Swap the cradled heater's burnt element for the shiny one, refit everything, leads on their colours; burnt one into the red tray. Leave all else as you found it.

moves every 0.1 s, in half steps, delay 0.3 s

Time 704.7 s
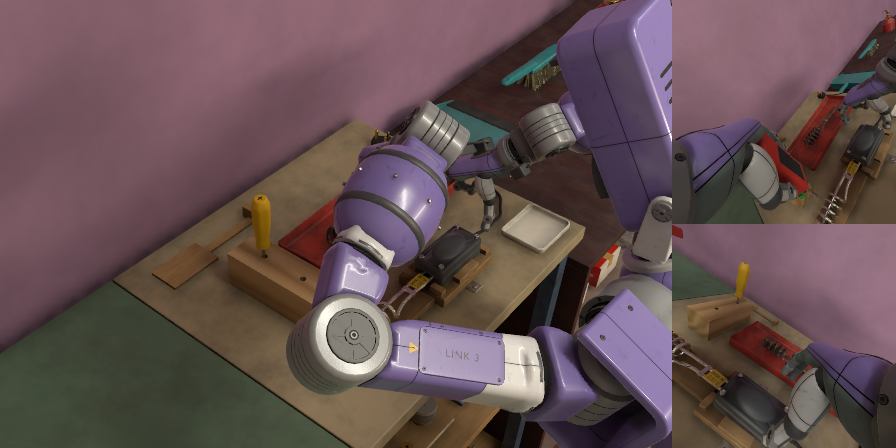C540 R560740547493599492414498551078t515500624i523594626m506594625r490540566e650698570 L525700501498600503543504410035t514477624i523428625m505426625r487436621e505676410

R557488575509442499500 L573510567502500499500e523472589
R549490561508450497500 L568510563e526478584
R539494546506460498500 L564518558e527490581
R524498527504474499500 L547526543e519500560
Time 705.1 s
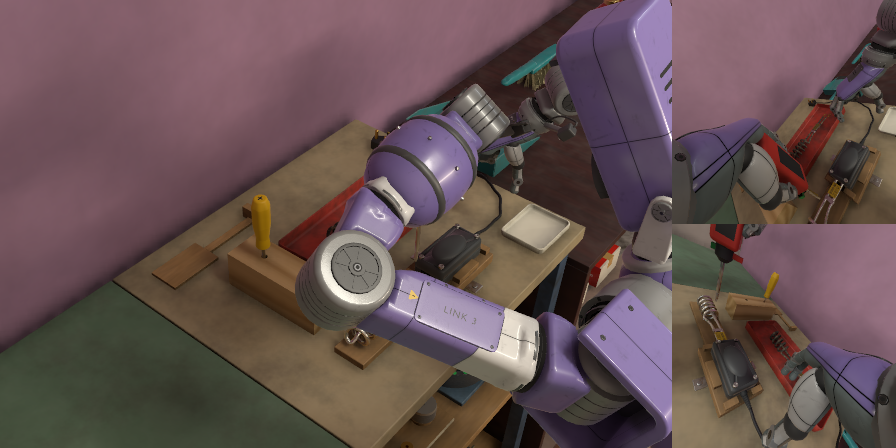C540 R573737565498600497400498508078t515500624i523594626m506594625r490540566e671698565 L540703515498600503543504410035t514477624i523428625m505426625r487436621e506671429

R508498512502488499500 L521534520e507508527
R501500502 L505530504
L499516498
hold
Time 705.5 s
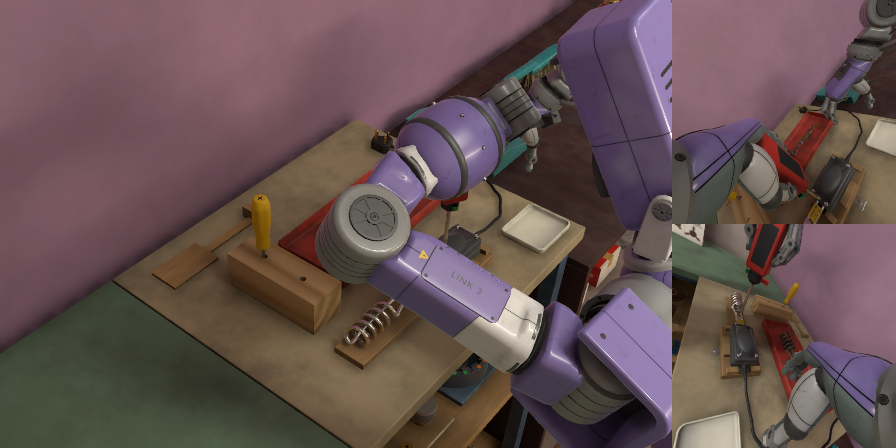C540 R580736574499600500402499482078t515500624i523594626m506594625r490540566e675698564 L551707526498600504543504410035t514477624i523428625m505426625r487436621e511668446

hold
hold
L501502497498502501500
L502506496498504504500
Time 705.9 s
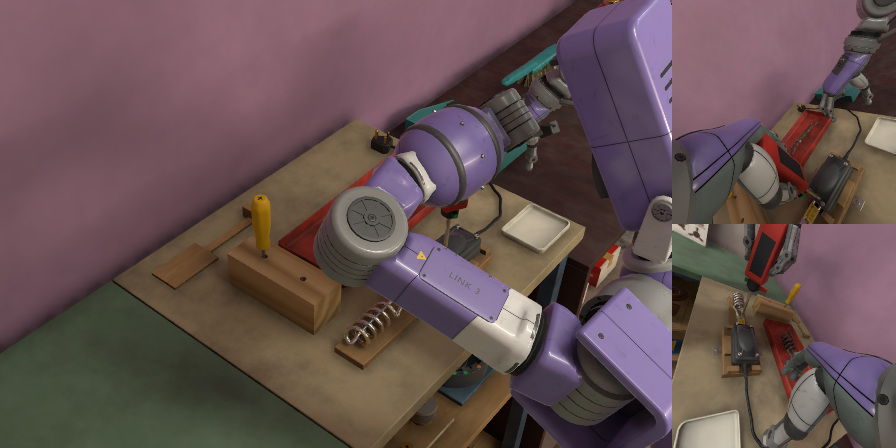C540 R580736574499600500402499482078t515500624i523594626m506594625r490540566e675698564 L551711526498600504543504410035t514477624i523428625m505426625r487436621e511670447

L502518496498504504500
L501532497
L499534498
L500524500
